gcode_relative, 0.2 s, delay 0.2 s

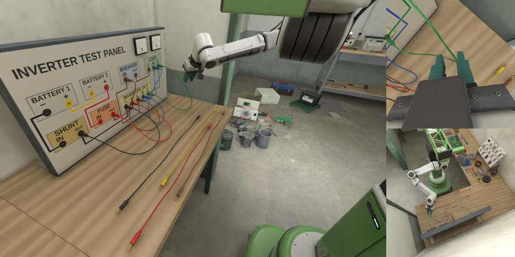R 765 -346 205, 46 -35 -82, -61 -79 0, 24. Base. Camera 388 475 518, 31 -76 -57, -91 -41 5

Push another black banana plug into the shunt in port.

G91 G1 X-19.8 Y5.8 Z-22.0 A-0.1 B0.1 C-7.5 S24.5
